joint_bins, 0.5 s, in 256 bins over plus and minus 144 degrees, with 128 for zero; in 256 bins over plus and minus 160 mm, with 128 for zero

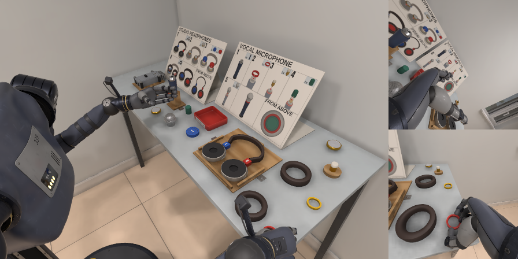R joints 20 20 -13 99 -147 66 -142, 599 -162 6, 9 54 -84, 98 -17 0, 21, tips 17 21 106, 17 71 108, 6 44 72, -10 40 63, -21 39 57. L joints -28 17 35 131 97 -32 38, 419 330 202, 61 -78 16, -79 -62 2, 96, tips 15 12 123, 21 -106 124, 4 -106 125, -13 -107 122, -28 -104 102. Torso joints 642. Base. Camera 373 -433 637, 15 77 -62, 96 -26 -9

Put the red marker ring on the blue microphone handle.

136 125 126 131 126 138 132 17 128 129 128 128 127 128 128 128 125 128 129 125 128 129 126 128 128 128 128 128 128 128 255 128 128 128 128 128 128 128 128 128 128 128 128 128 128 128 129 128 128 128
